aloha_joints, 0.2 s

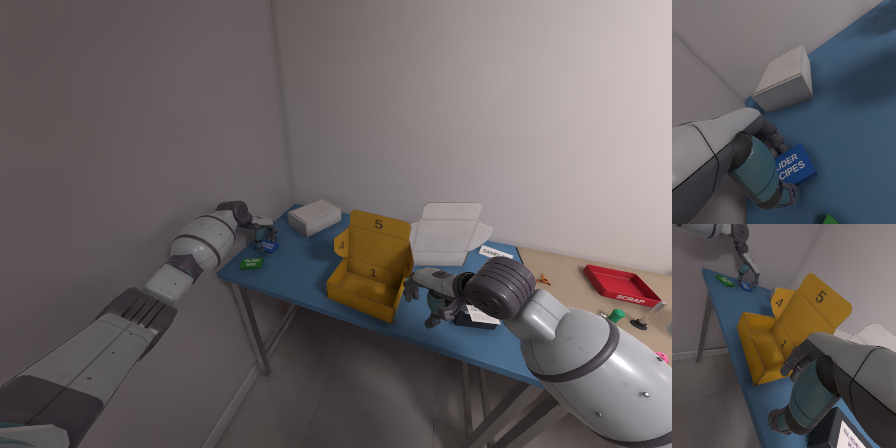R joints 47 43 -42 125 43 -76 25, 589 -91 1019, 6 3 -100, 84 55 7, 61, tips 22 17 153, 30 99 155, 6 99 155. L joints 57 38 -23 55 53 -59 -16, 867 537 902, 0 0 -100, -99 13 0, 54, tips 21 -20 154, 30 -93 155, 6 -94 154. Torso joints 547. Base. Head 15 33. Camera 143 23 1547, 81 22 -54, 26 -97 0
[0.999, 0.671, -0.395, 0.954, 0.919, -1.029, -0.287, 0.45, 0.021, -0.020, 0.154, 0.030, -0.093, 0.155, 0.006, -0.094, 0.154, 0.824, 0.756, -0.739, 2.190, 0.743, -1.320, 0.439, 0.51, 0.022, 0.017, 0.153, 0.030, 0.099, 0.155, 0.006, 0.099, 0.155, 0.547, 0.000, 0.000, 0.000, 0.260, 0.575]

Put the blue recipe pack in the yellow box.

[0.993, 0.700, -0.388, 1.037, 0.931, -1.087, -0.266, 0.32, 0.021, -0.030, 0.153, 0.030, -0.086, 0.154, 0.006, -0.089, 0.153, 0.822, 0.757, -0.739, 2.193, 0.742, -1.320, 0.440, 0.51, 0.022, 0.018, 0.153, 0.030, 0.099, 0.155, 0.006, 0.099, 0.155, 0.547, 0.000, 0.000, 0.000, 0.261, 0.575]
